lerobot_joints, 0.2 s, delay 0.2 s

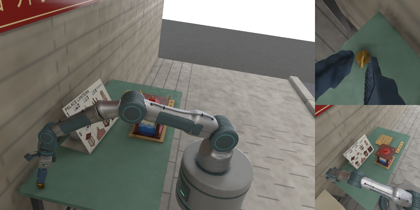R joints 12 69 52 7 45 159, 819 -141 66, 26 3 -97, 10 -99 0, 22. Torso joints 236. Base. Camera 580 738 985, -26 -82 -51, -96 24 11
{"j1.pos": 11.5, "j2.pos": 69.3, "j3.pos": 51.6, "j4.pos": 6.5, "j5.pos": 44.7, "j6.pos": 158.6, "grip.pos": 25, "t1.pos": 235.7, "forward.pos": 0.0, "left.pos": 0.0, "turn_left.pos": 0.0}

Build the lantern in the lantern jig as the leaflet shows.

{"j1.pos": 11.2, "j2.pos": 73.2, "j3.pos": 48.4, "j4.pos": 6.7, "j5.pos": 43.5, "j6.pos": 158.7, "grip.pos": 18, "t1.pos": 235.7, "forward.pos": 0.1, "left.pos": 0.0, "turn_left.pos": 0.0}
